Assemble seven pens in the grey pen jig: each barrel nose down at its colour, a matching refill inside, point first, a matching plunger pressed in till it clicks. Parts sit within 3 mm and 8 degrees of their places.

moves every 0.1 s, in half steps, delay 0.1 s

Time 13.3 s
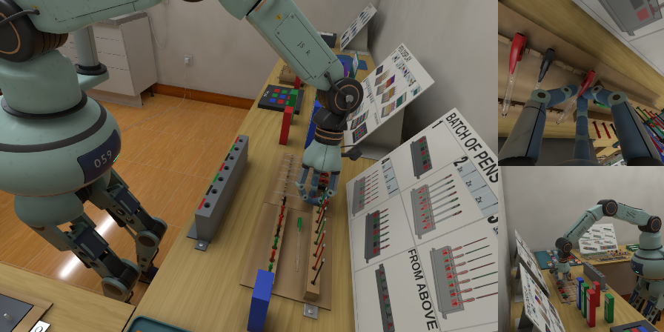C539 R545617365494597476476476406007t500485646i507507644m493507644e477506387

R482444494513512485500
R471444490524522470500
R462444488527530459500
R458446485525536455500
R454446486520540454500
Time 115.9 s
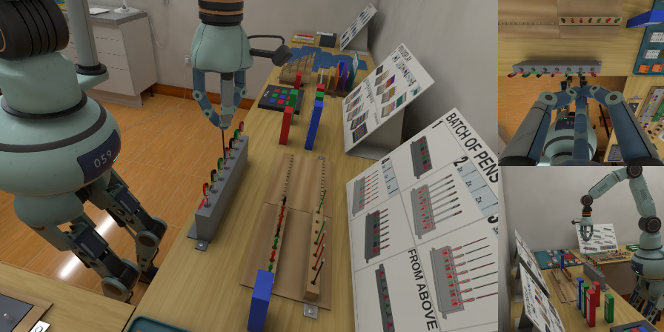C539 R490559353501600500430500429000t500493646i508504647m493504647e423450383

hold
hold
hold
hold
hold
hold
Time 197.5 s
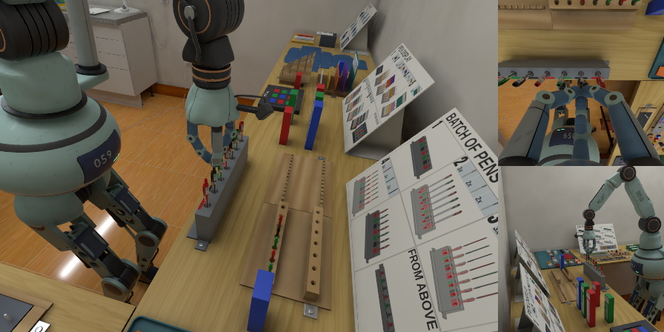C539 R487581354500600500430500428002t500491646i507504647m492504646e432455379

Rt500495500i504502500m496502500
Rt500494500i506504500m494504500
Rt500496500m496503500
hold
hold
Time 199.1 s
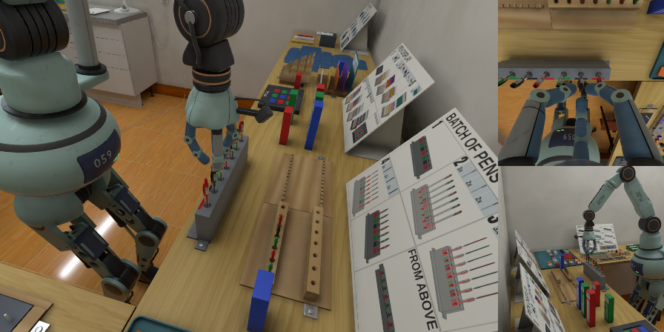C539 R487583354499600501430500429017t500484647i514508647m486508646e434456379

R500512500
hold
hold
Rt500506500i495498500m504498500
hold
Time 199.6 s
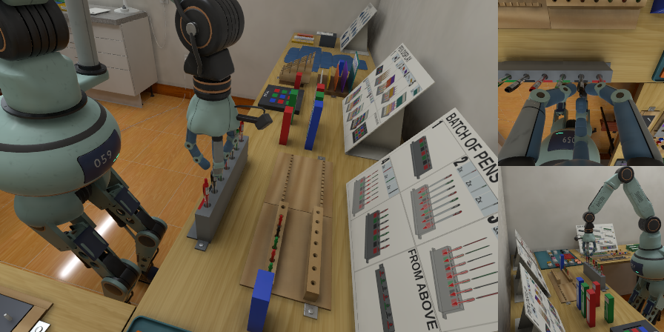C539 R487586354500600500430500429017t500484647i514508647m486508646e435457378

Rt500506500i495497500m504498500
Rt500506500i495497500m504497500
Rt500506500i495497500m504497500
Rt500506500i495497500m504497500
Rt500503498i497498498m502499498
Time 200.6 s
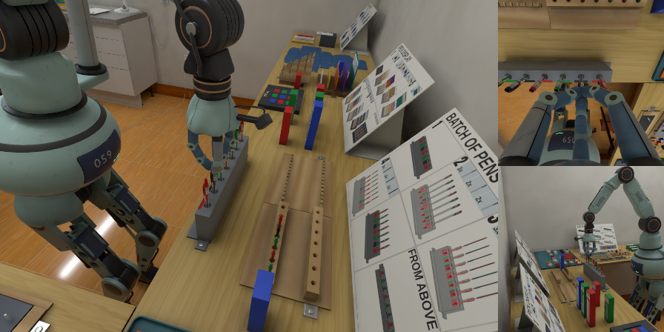C539 R487586354500600500430500428001t500493646i507504646m491505646e435457378

R500506500
R500508500
R500508500
R500506500
hold
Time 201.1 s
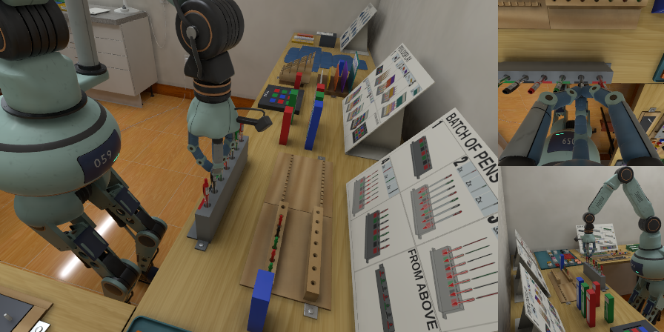C539 R487587354500600500430500428000t500493646i507504646m491505646e436458378

R500498500
R500490500
R500486500
R500484500
R500490500
hold
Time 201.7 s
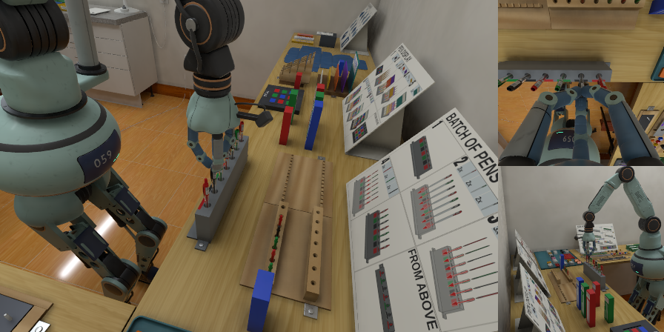C539 R487584354500600500430500428000t500493646i507504646m491504646e434457378

hold
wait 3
Ri489495494m512496494
hold
hold
hold
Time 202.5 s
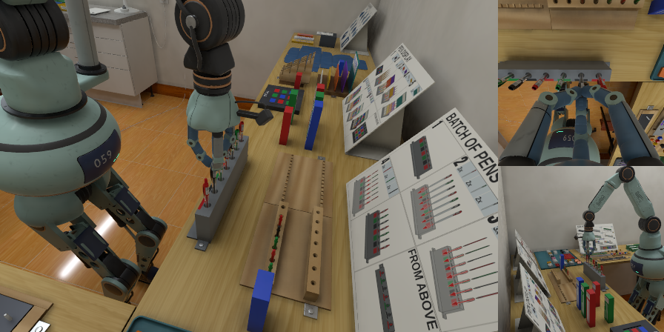C539 R487584354500600500430500428001t500494646i507505646m492505646e434456378

R500510500
R500518500t500506497i491496495m509496495
Rt500502499i497498498m503498498
R500504500t500499500i501500500m499501500
Rt500497500i503501500m497502500
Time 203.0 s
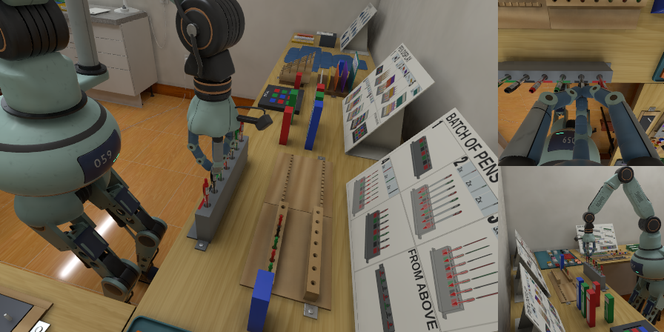C539 R487586354499600501430500429001t500494646i508505647m491506646e435457378

Rt500495500i504502500m496503500
Rt500491500i507504500m493504500
Ri505503500m496502500
Rt500495500m498500500
R500496500
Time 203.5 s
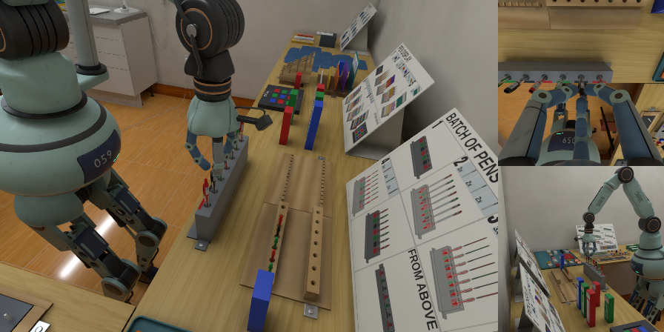C539 R487586354500600500430500428016t500485647i514508647m485509646e436457378

R500476500499500496500
R501454498496500493500
R512442489496500493500
R528448479496500493500
R553474461
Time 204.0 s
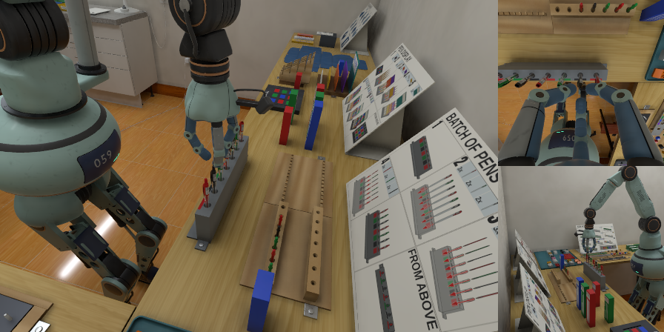C539 R488578352504600498430502428018t500483647i515509647m485508646e430454380

R572504446
R579528443
R576540445500502502500
R568552449501502504500
R561562455501500504500
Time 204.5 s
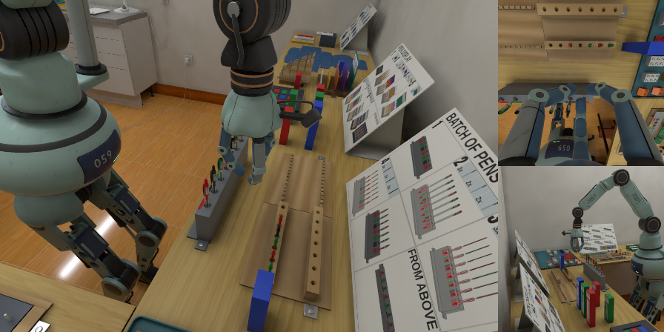C539 R506579339504600498430502429018t500483647i515509647m485508646e442463372

R553572461503498505500
R540576470503498505500
R525570482
R513554493
R503530497
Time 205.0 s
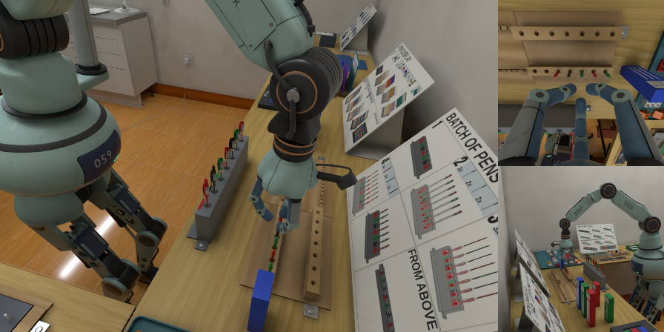C539 R519598330499600501430500428018t500483647i515509647m485508646e458482363

R500510500
hold
hold
hold
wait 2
R502514500
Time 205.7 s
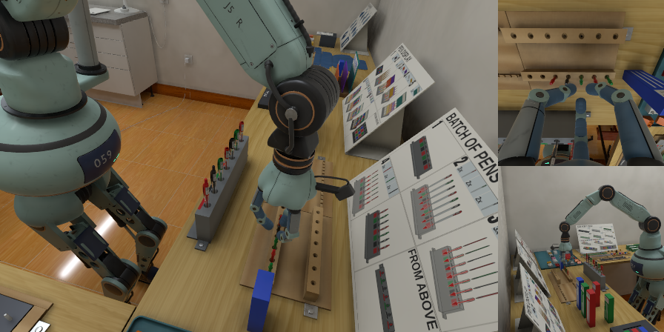C539 R519602330500600500430500428018t500483647i515509647m485508646e459484362

R504526499
R502530500
R500528500
R500526500
R500522500
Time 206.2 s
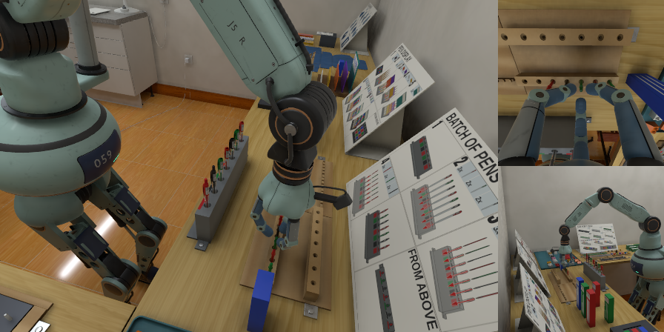C539 R519607330500600500430500428018t500483647i515509647m485508646e461488361

R500514500
hold
hold
Rt500505500i496497500m503498500
hold
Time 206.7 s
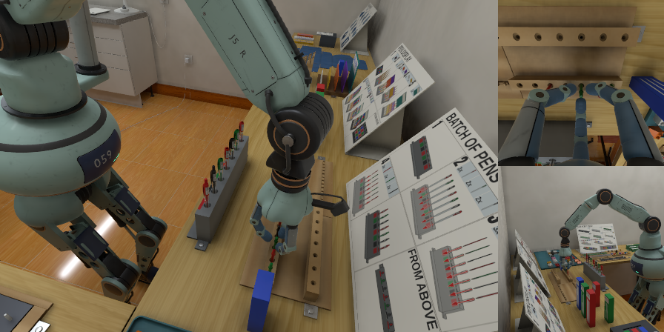C539 R519611330500600500430500428018t500483647i515509647m485508646e462490361

Rt500505500i496497500m504498500
Rt500505500i495497500m504498500
Rt500505500i495498500m504498500
Rt500505500i495498500m504498500
Rt500505500i495497500m504498500
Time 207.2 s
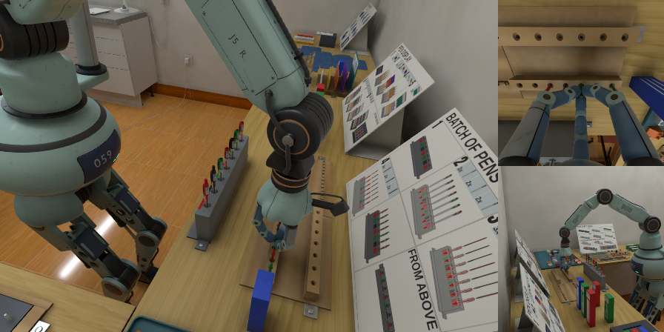C539 R519611330500600500430500428004t500491647i509505647m490505647e462490361

Rt500502498i496497497m503498498
Rt500506496i491494494m508495495
Rt500510494i486492490m513492491
Rt500511494m514493491
hold
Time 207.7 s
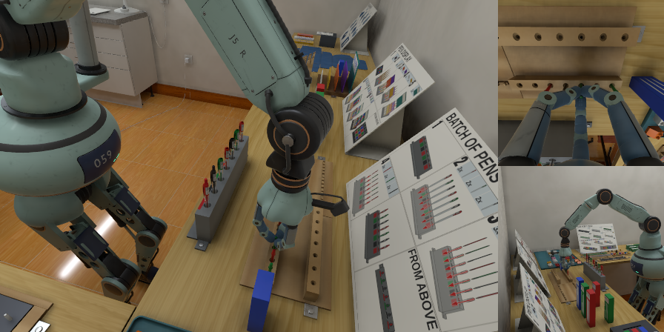C539 R519611330500600500430500428000t500493646i507503646m491505646e462490361

Rt500509495i487494492
hold
Rm513492492
R500496500
R500476500
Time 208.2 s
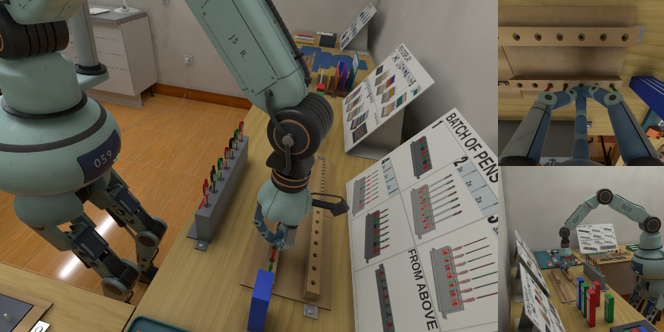C539 R519611330500600500430500428000t500493646i507503646m492505646e462490361

R497454503
R485436516
R472428531
R462422542
R458420549
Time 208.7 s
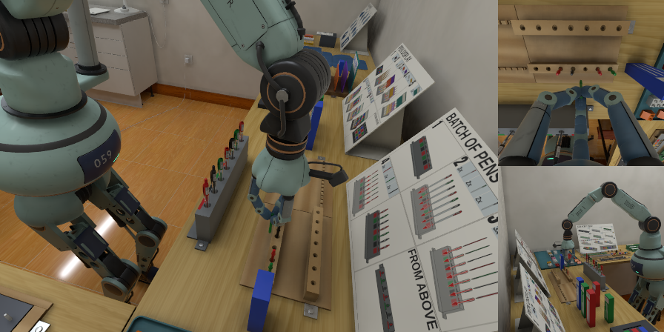C539 R515596334500600500430500428000t500493646i507503646m491505646e456480365

R453424552
R449432555
R448442559
R445452562
R443468563
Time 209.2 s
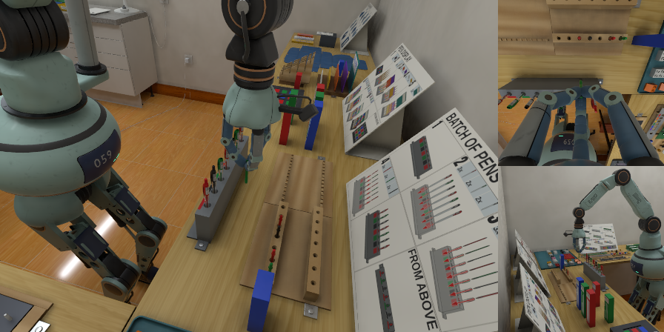C539 R502577349501600500430500428000t500493646i507503646m491505646e440461376

R445478562
R451488555
R462496542
R479500523
R494502508
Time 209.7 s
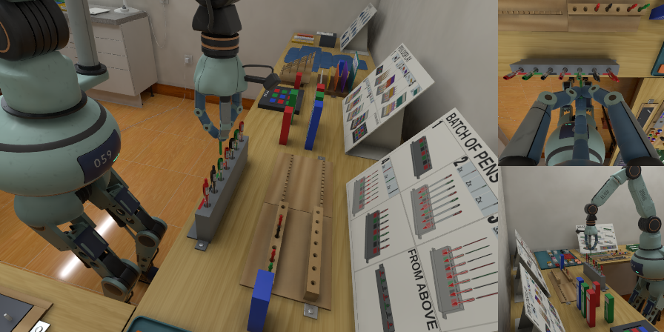C539 R489573363500600500430500428000t500493646i507503646m491505646e428452384

hold
hold
hold
hold
Ri487495492m513492491
hold
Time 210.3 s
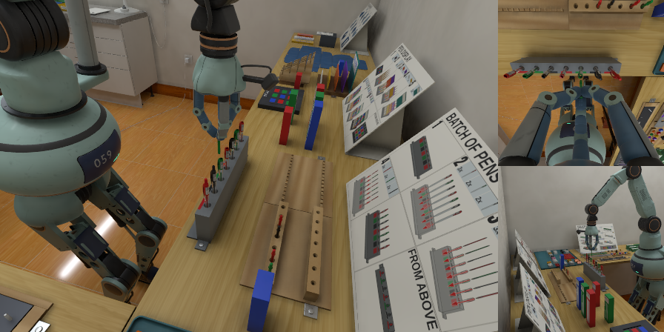C539 R489573364500600500430500428000t500493646i507503646m491505646e427452385

hold
R504506499
R508512498
R506514499
R502514501
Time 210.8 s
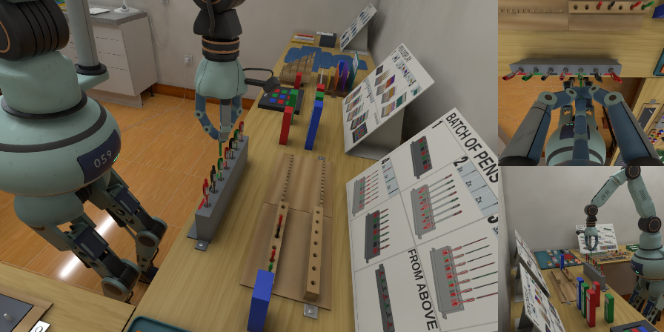C539 R490574363500600500430500428000t500493646i506504646m491504646e429452384

R499512502
R498510500
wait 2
R500500500
hold
R500502500
R500508500
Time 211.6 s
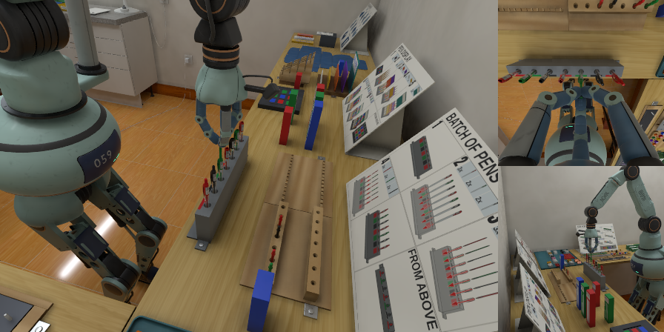C539 R490577364500600500430500428000t500493646i506504646m491504646e430453384

R500516500
R500520502
R500520502t499507496i490496495m510495494
Rt500502499i497499498m504498498
R498504500t500499500i501501500m499500500
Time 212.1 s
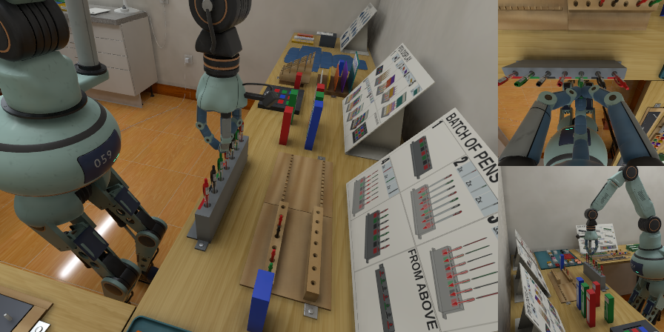C539 R490581364500600500430500428000t500493646i506504646m491504646e433455383

Rt500497500i503501500m497501500
Rt500495500i504502500m496502500
Rt500491500i507504500m494504500
Rt500493500i505503500m496503500
Rm499502500
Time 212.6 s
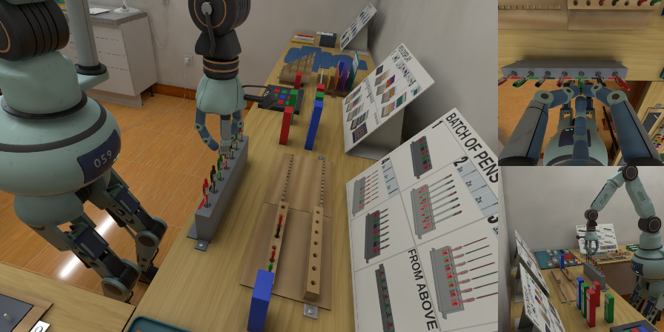C539 R490581364500600500430500428010t500488646i511506646m487507646e433455383

hold
hold
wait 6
R500504502
R500510502t500504500i496498500m503498500
hold
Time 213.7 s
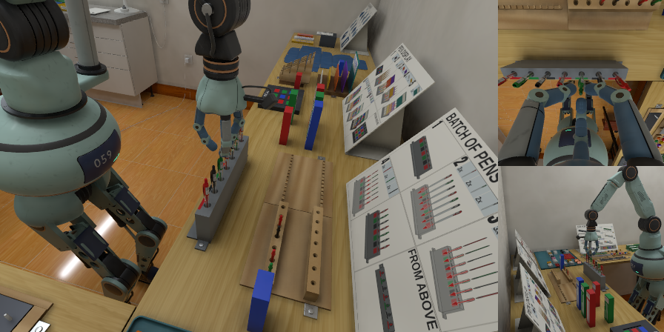C539 R490582364500600500430500428017t500483646i514508646m486509646e433455383

Rt500504500i496498500
Rt500504500i496498500m503498500
Rt500504500i496498500m503498500
Rt500504500i496498500m503498500
Rt500504500i496497500m504498500
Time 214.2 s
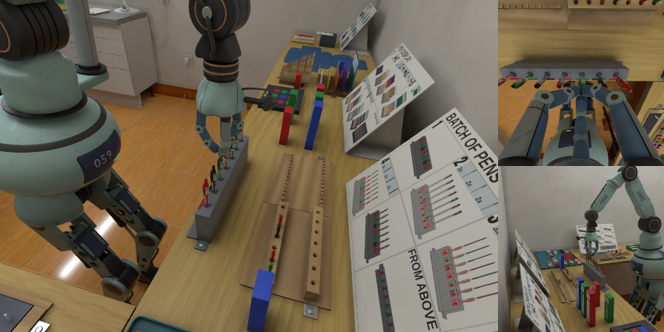C539 R490583364500600500430500428005t500490646i508505647m490506646e434455383

Rt500502500i499500500m499500500
Rt500502499i495497497m504498498
Rt500505497i491495494m508495495
Rt500508495i488493492m512493493
R500496500i489494493m511494493
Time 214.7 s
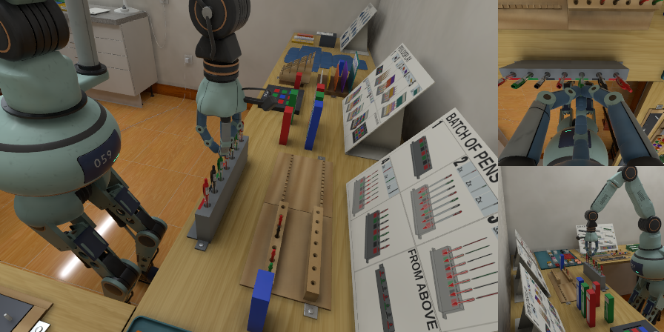C539 R490583364500600500430500428001t500492646i507504646m491505646e434455383

R500490498t500505497i492496495m508496495
Rt500501500i498499499m502499499
Rt500498500i501501500m499501500
Rt500496500i503502500m497502500
Rt500495500i504503500m495503500
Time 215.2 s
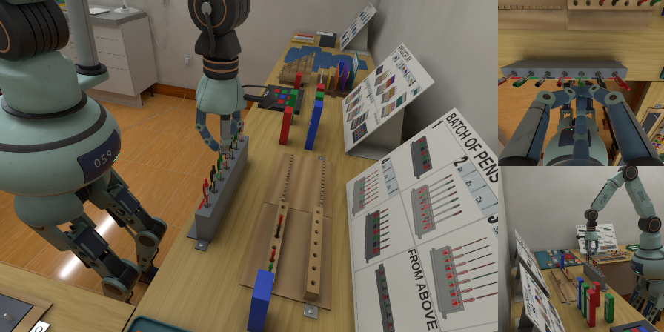C539 R490581364500600500430500428004t500491646i508504646m490506646e433455383

Rt500493500i507505500m494503500
Rt500495501i506504501m497502501
Ri504502500
hold
hold
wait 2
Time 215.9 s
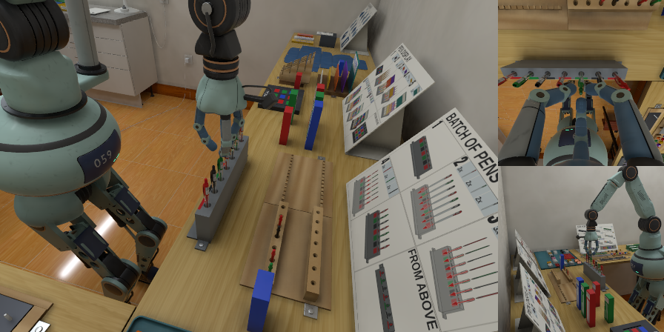C539 R490581364500600500430500428017t500483647i514508646m486509647e433455383

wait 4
R500504500
R500510502t500506500i496498501m505497500
hold
Ri496498500
Rt500506499i495497499m505497499
Rt500506500i495497500m505497500
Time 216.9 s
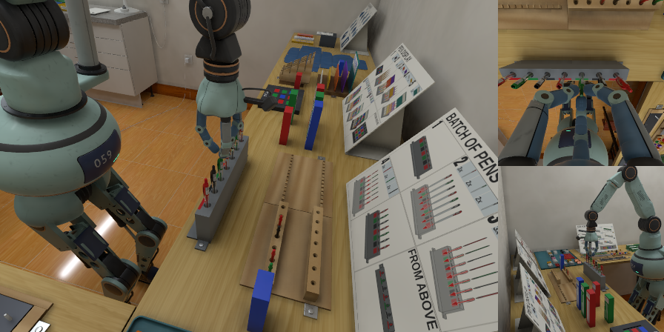C539 R490583364500600500430500428008t500489647i511506647m490506647e434455383

Ri495497500m505497500
Rt500501499i498499498m502498498
Rt500504497i493496495m507496495
Rt500507494i490494492m510494492
Rt500509495i489494493m511494493
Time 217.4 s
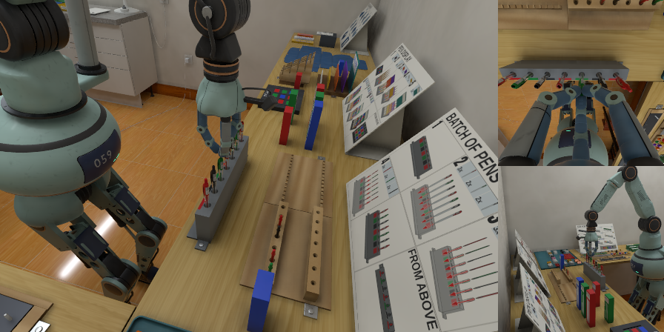C539 R490583364500600500430500428002t500492647i509505647m492504647e434455383

hold
R500494498t500507496i490495494
R500488498t500506497i493496496m508496496
R500490500t500502499i497499499m503499499
R500496500t500499500i501500500m499501500
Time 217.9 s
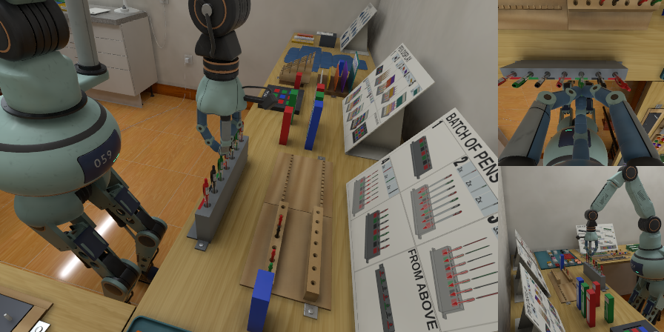C539 R490581364500600500430500428001t500492646i508505646m493504646e433455383

Rt500497500i503501500m497501500
Rt500495500i504502500m496502500
Rt500492500i506504500m494504500
Rt500494500i504503500m495503500
Rm497502500
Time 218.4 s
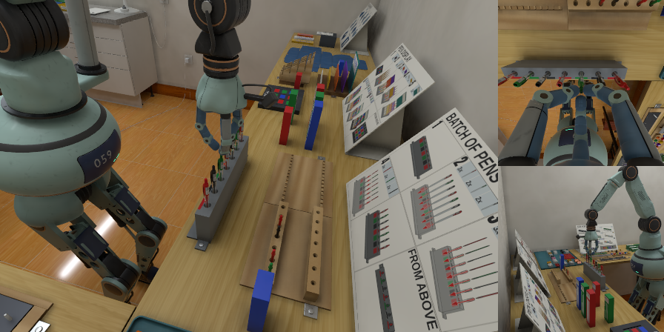C539 R490581364500600500430500428010t500487646i512507646m489506646e433455383

hold
hold
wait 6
R500510500
R500518500
R502522500
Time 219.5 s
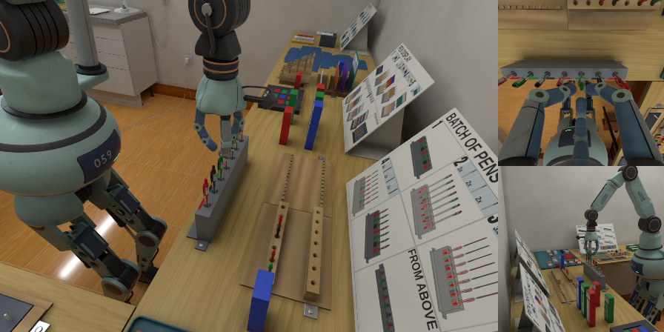C539 R490582364500600500430500428017t500484646i515508646m486508646e433455383

R502520500
R500512500
hold
hold
Rt500504500i497498500m504498500
hold
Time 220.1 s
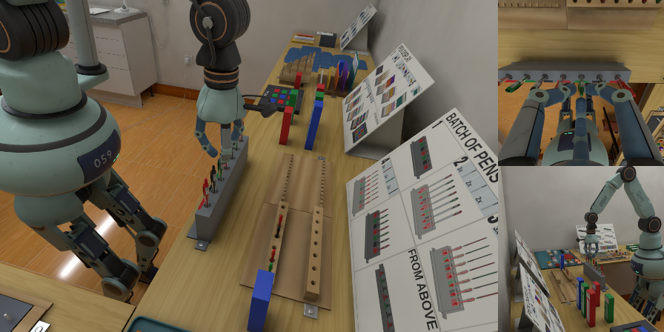C539 R490586364500600500430500428017t500484646i515508646m486508646e436457382

Ri497498500m504498500
Rt500504500i496498500m504497500
Rt500504500i496498500m504497500
Ri496498500m504497500
Rt500504500i496498500m505498500
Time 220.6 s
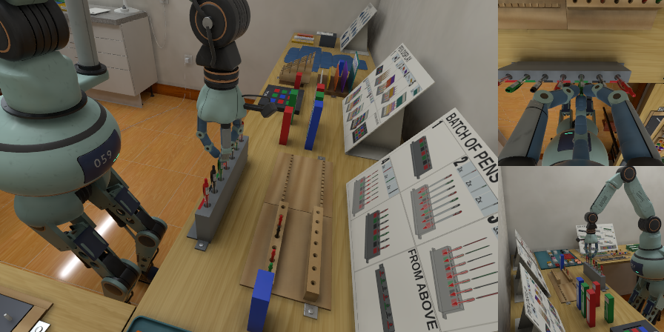C539 R490586364500600500430500428006t500489646i510506646m491505647e436457382

Rt500499500i499499500m502499499
Rt500503498i495497497m506497496
Rt500506496i491495494m510495493
R500502500t500509496i489494493m511494493
R500504500t500508496
